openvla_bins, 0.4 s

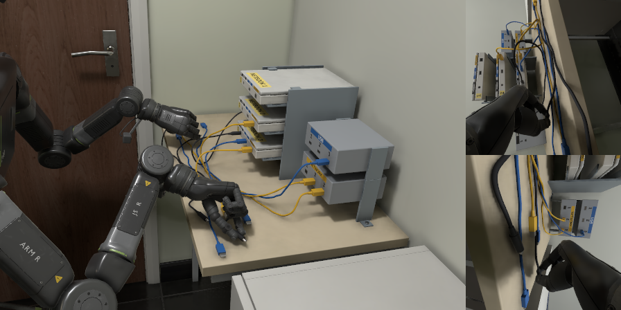R 11 160 892, 48 84 -25, 82 -32 48, 1, tips 14 34 126, 16 54 126, 6 44 66, -10 41 59, -21 40 54. L -120 -57 1303, 51 30 81, -78 -23 58, 0, tips 13 -36 125, 16 -57 127, 6 -44 67, -10 -42 59, -22 -41 54. Base. Camera 576, 4 -89 -46

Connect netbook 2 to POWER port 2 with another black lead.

126 116 128 128 126 127 0 127 129 127 128 128 128 128 128 129 128 128 129 128 128 128 129 122 126 128 128 128 0 128 128 128 128 128 128 128 128 128 128 128 128 128 128 128 128 128 128
